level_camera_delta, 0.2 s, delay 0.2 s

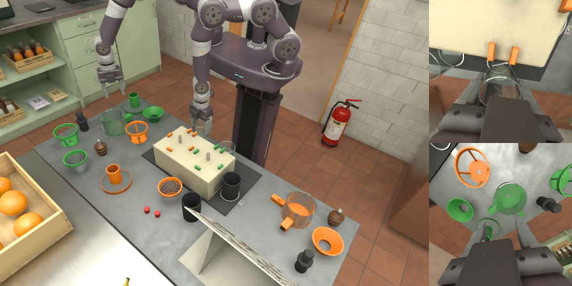R -429 710 1072, 1 100 1, -93 1 -38, 62. L -26 788 939, 0 100 0, -77 0 63, 72. Base. Camera 903, 3 68 73, 100 -4 0

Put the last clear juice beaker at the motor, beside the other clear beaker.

R500500500 L501525500500500501490 B500500500
